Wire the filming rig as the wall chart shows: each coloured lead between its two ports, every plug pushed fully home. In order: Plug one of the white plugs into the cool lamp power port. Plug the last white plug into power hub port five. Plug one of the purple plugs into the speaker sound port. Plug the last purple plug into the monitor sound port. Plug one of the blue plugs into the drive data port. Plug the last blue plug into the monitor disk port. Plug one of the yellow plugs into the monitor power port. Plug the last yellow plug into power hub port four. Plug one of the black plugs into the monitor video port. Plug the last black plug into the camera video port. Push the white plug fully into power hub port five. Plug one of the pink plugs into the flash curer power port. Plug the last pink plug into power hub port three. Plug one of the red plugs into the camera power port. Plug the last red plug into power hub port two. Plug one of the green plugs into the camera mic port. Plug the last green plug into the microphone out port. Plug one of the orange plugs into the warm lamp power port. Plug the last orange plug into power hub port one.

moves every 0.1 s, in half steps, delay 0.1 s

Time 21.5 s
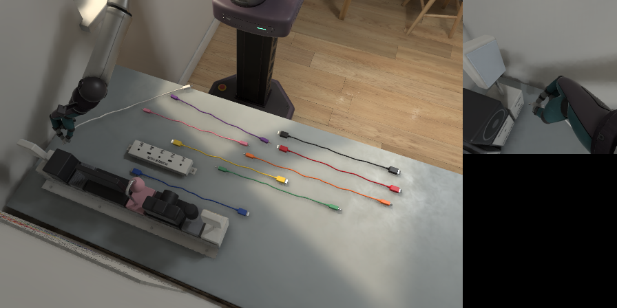C565 R354734374482585451407501536000t516537624i516557625m507545563r490543556l478542551e424652465

R499530482t502523490i504477489
Rt502515495i503485494m500501499
Rt501511497i501488496
R503500499
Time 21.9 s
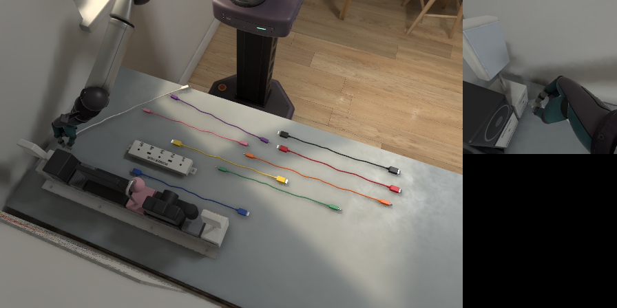C565 R353739371481585451407500536000t516536624i517558625m507545562r490543556l478542551e425657461

Rt501512496
hold
hold
hold
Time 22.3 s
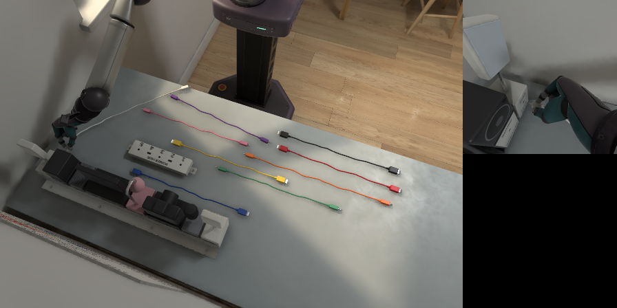C565 R353739371481585451407500536001t516536624i516558625m507546562r490543556l478542551e425658460

hold
R504496500
hold
hold
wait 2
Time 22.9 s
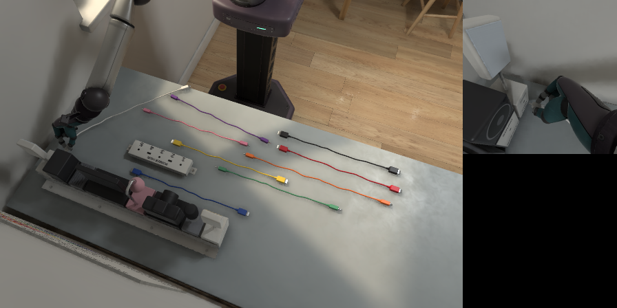C565 R354739371481585451407500536001t516536624i516558625m507546562r490543556l478542551e425658460

R501498498
R498498495
R498498490499502502500
R496498489
R496498489
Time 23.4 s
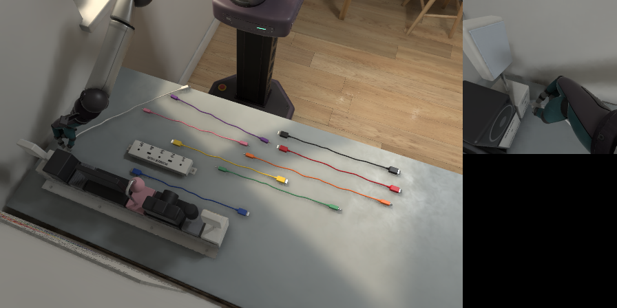C565 R353739370480585451407500537001t516536624i516558625m507546562r490543556l478542551e425658459

R496498489
R498498490
R500498491
hold
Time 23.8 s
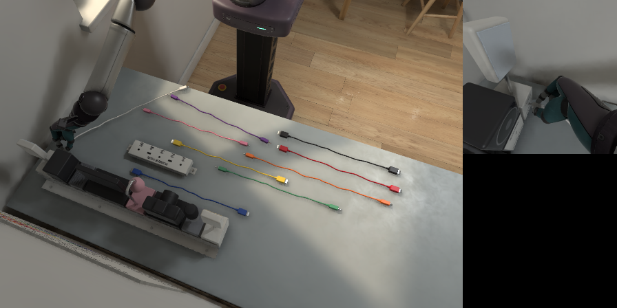C565 R352739368480585451407500537001t515536624i516558625m507546562r490543556l478542551e426660457

hold
Rt503513496i503486495m500499501
Rt503516494i503484493
Rt503519493i503481492
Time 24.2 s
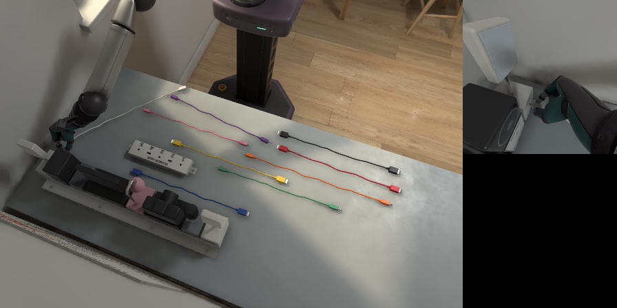C565 R352739368480585451407500537000t515536624i516558625m507545562r490543556l478542551e426660456

Rt503522491i503479490
R503498499500504500500t503521492i504480491
R504498495500512500500t504523491i504478490
R508498491500520500500t503525489i500475487
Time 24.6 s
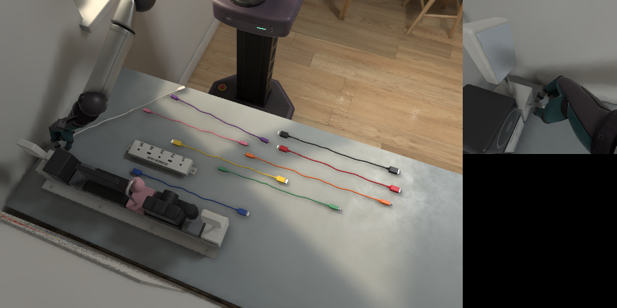C565 R352739368479585451408500539000t516537624i521557625m507545563r490543556l478542551e426660456

R510498487500526500500t505526489i502474487
R508498486500526500500
R507498483500522500500
R503500484500514500500
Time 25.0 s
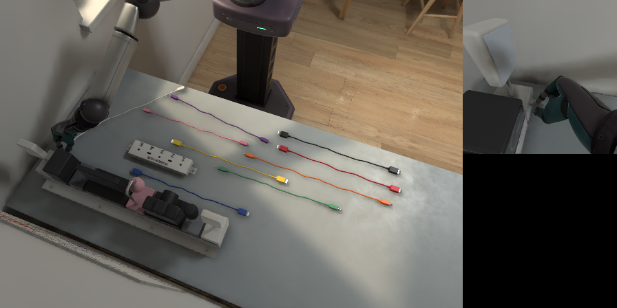C565 R352739366473585455414500551000t514537624i516557625m507545563r490543556l478542551e429662450

R501500483
R499500482497498501500
R498500484497490501500t509526488
R499500487497486501500
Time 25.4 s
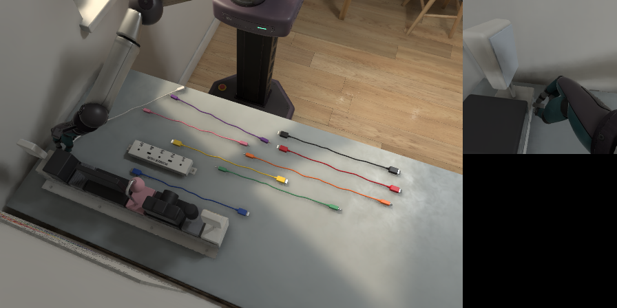C565 R352739365471585456416500555000t513537624i516557625m507545563r490543556l478542551e431664446

hold
hold
hold
R503498488500498500500
hold
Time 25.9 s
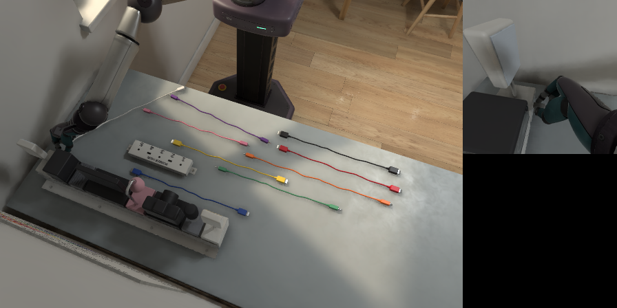C565 R352739365473585454414500550000t513538623i516558625m507545563r490543556l478542551e430664448

Rt510525489i505474488
hold
Rt508519493i503480492
R502498490t503507498i501493498
R502498490498496499500t500499500i500501500
R502498494498494499500t501497500i500503500
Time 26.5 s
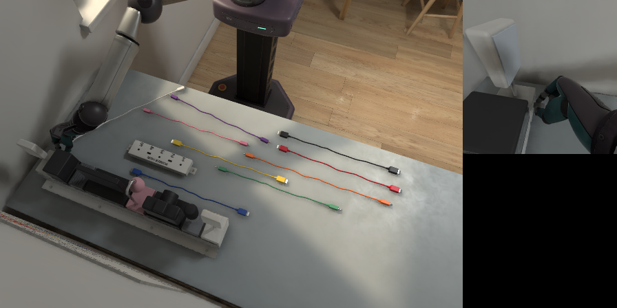C565 R352739365473585455414499550000t512537623i516559625m507545563r490543556l478542551e431664448

R504498502500492500500t501496500i500502499
R504496506500490500500
R503494508500490500500t501497500e488500523
R502486510500488500500t501498501e486490527
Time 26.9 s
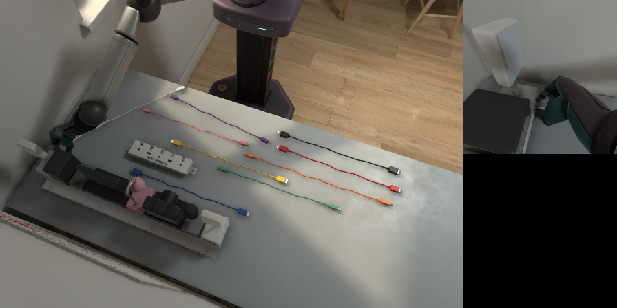C565 R352739364475585454412500547004t512535623i515563625m507545563r490543556l478542551e430663449

R503476512500486500500t500499500e483482534
R506456516500484500500
R513440525498486499500t500499500i500499500m500500502r500499502l500499501
R536436544496484500500t501498500m500499505r500498504l500499504
